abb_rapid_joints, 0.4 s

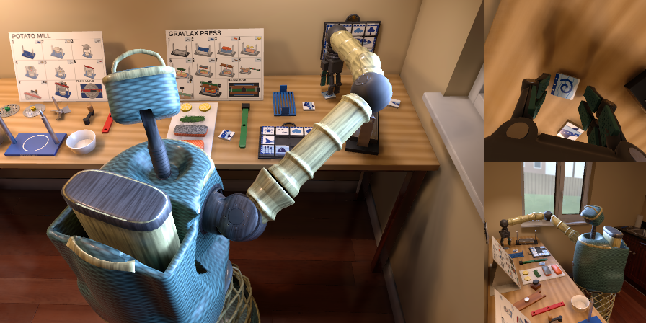R joints 124 32 48 73 -56 -80 79, 898 -293 53, 0 0 -100, -79 -62 0, 62. Torso joints 427. Base. Camera -516 -501 997, 64 29 -71, 38 -92 -4
MoveAbsJ [124.2,32.4,47.7,73.0,-56.1,-79.8,78.6], vmax, fine, tool0;
g_MoveTo 62.4;
Set_torso [427.3];
Set_base [0.0,0.0,0.0];

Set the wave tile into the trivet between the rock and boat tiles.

MoveAbsJ [122.7,32.9,47.7,74.1,-57.3,-77.9,79.3], vmax, fine, tool0;
